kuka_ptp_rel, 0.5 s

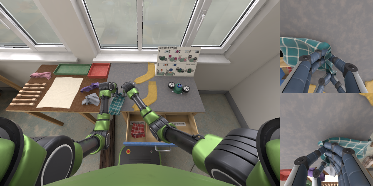R joints -35 24 72 -14 -54 -133, 595 150 809, 3 32 -95, -100 4 -1, 0, tips 0 -8 144, 12 3 146, -12 3 147. L joints 3 9 93 13 -63 165, 593 221 800, 0 -5 -100, 98 -19 1, 0, tips 0 9 146, 12 -3 146, -12 -3 147. Torso joints 609. Base. Head 0 57. Camera 104 1 1601, 54 0 -84, 0 -100 0

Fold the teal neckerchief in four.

R: PTP_REL {A1 -1.94, A2 -3.08, A3 10.58, A4 -1.02, A5 -7.11, A6 -0.01}
L: PTP_REL {A1 0.90, A2 -2.91, A3 9.71, A4 0.75, A5 -6.68, A6 1.15}
